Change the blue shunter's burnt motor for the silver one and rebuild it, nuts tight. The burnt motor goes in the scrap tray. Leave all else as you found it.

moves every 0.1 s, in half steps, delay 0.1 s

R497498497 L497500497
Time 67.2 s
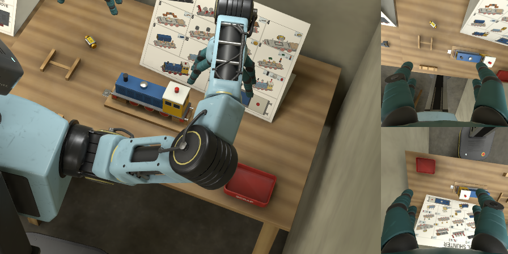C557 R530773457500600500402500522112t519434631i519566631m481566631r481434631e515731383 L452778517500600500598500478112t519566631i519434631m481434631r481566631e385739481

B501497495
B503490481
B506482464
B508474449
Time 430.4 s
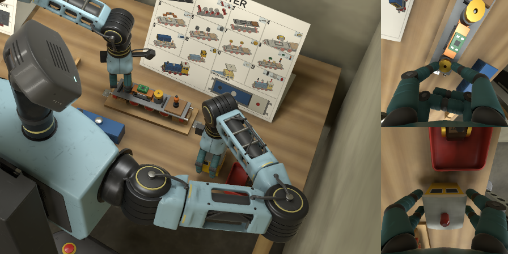C557 R531852454500600500464500407078t518453631i519547631m481547631r481453631e559785383 L469839503500600500488500401018t518518631i519484632m481519581r481488604e397762514

L507498520498650499500e501514503
L511498517500650500500e510516502
L514500514500646500500e513512501
L516500508500636500500
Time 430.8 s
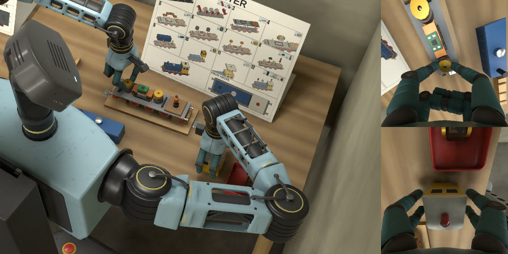C557 R531853454500600500464500407078t518453631i519547631m481547631r481453631e559785383 L471839506500600500418500442018t518518631i519484632m481519581r481488604e398764514

L515498506500620500500
L509498504500584500500
hold
hold
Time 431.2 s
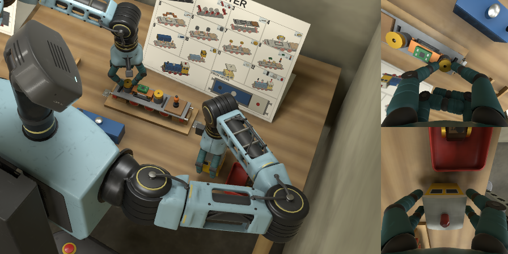C557 R531853454500600500464500407078t518453631i519547631m481547631r481453631e559785383 L473839507500600500400500492018t518518631i519484632m481519581r481488604e399765514

hold
hold
hold
Lt500508500i500490500
Lt500512499i500489499
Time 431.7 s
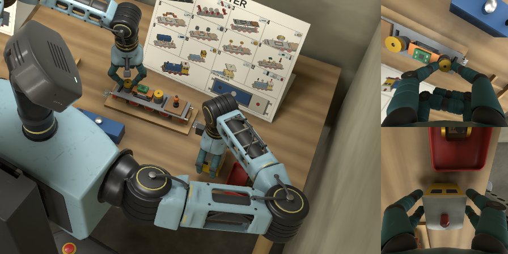C557 R531853454500600500464500407078t518453631i519547631m481547631r481453631e559785383 L474839507500600500400500494020t518519631i519483632m481519581r481488604e399765514

Lt500515499
Lt500504500
Lt500496501i500501500
L499500497t500492500i500504500
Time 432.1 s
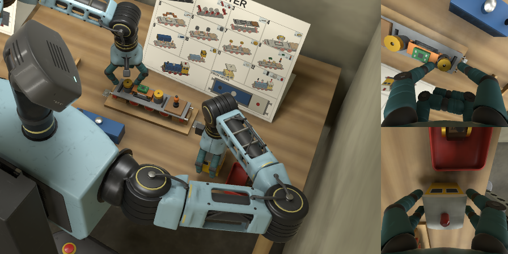C557 R531853454500600500464500407078t518453631i519547631m481547631r481453631e559785383 L473839507500600500400500494039t518530631i519474631m481519581r481488604e399765514

Lt500494500i500507500
Li500503500
hold
Li500498500
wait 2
L493496497500466500500
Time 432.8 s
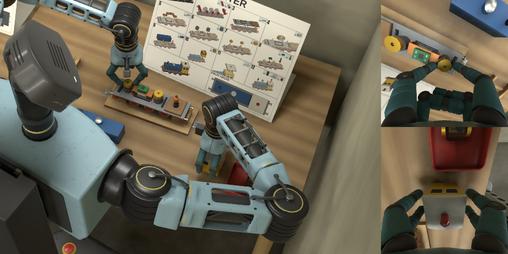C557 R531853454500600500464500407078t518453631i519547631m481547631r481453631e559785383 L473840507500600500400500494028t518523631i519478631m481519581r481488604e399765514

L486492497500428500500
L481488493500390500500
L478488489501368498500e486482499
L479490483501358498500e488480497
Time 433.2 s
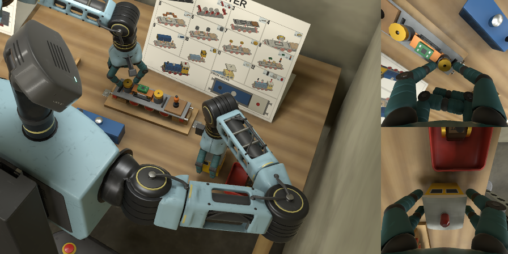C557 R531853454500600500464500407078t518453631i519547631m481547631r481453631e559785383 L472838506500600500411500455029t518523631i519478631m481519581r481488604e397764514

L481494482500352500500e488480497
L487496478500350500500e497482497
L492496477500348500500e501484496
L497496475500348500500e509482495
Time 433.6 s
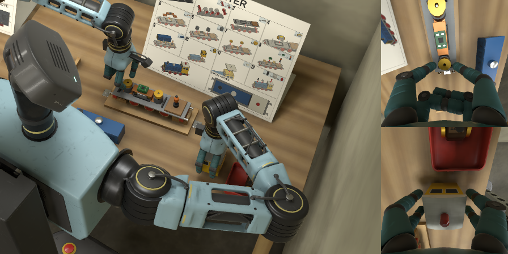C557 R531853454500600500464500407078t518453631i519547631m481547631r481453631e559785383 L469837504500600500472500404029t518523631i519477631m481519581r481488604e396761514

L501496477498348499500e513484494
L505496476500350500500
L509498478500350500500
L514498482500348500500
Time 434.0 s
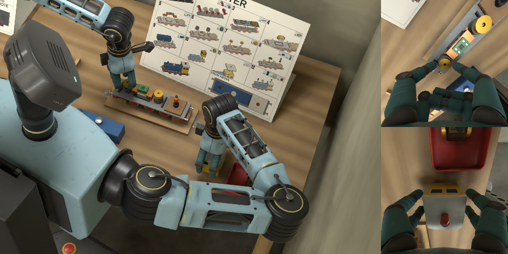C557 R531852454500600500464500407078t518453631i519547631m481547631r481453631e559785383 L470837500500600500554500416029t518523631i519477631m481519581r481488604e399758513

L518498488500348500500e525484491
L521500491500348500500e528482489
L521502495500350500500e530484488
L520504499501360498500e528486489
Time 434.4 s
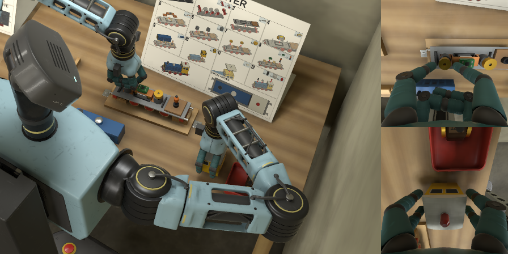C557 R531853454500600500464500407078t518453631i519547631m481547631r481453631e559785383 L473837498500600500599500485029t518523631i519477631m481519581r481488604e403755511

L516506502501378498500
L510510502501416498500
L504512501
L500510500500482500500
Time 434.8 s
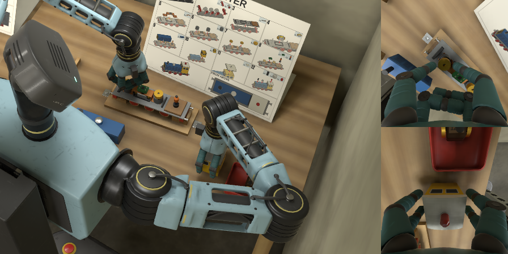C557 R531853454500600500464500407078t518453631i519547631m481547631r481453631e559785383 L476838498500600500589500546029t518523631i519477631m481519581r481488604e406754510

hold
hold
hold
hold
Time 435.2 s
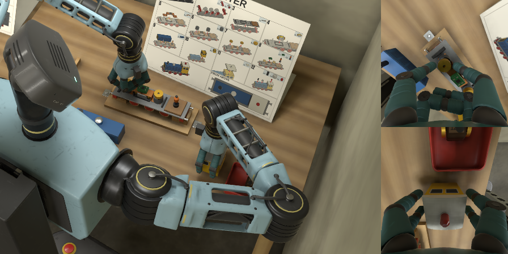C557 R531853454500600500464500407078t518453631i519547631m481547631r481453631e559785383 L476839498500600500587500550029t518523631i519477631m481519581r481488604e406754510

Lt500494501i500509500
hold
Lt500495500
Lt500497499i500510498
Lt501495498i500514497
Lt501493497i500517495
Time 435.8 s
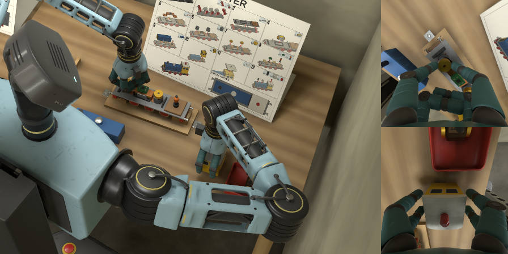C557 R531853454500600500464500407078t518453631i519547631m481547631r481453631e559785383 L476839498500600500587500550021t518519632i519482633m481519581r481488604e406754510

Lt501491496i500518493
Lt500490496i500519493
Lt500488496
hold
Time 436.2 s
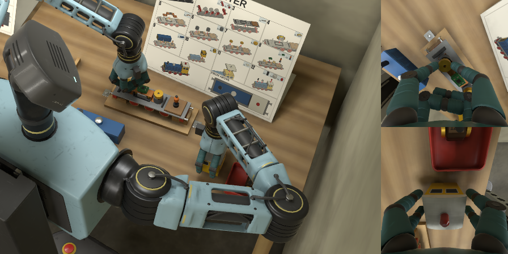C557 R531853454500600500464500407078t518453631i519547631m481547631r481453631e559785383 L476839498500600500587500550019t519518631i519483633m481519581r481488604e406754510

hold
L493498497500536500500
L487498495500572500500
L480500496500610500500
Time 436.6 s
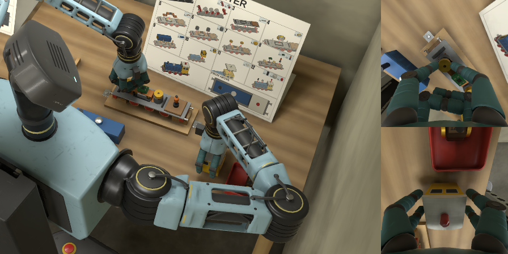C557 R531853454500600500464500407078t518453631i519547631m481547631r481453631e559785383 L476839498500600500591500542018t519518631i519483633m481519581r481488604e406755510

L477500499501632498500
L475498503501644498500e475514509
L476498506501648498500e473512509
L479498511500650500500e476512508
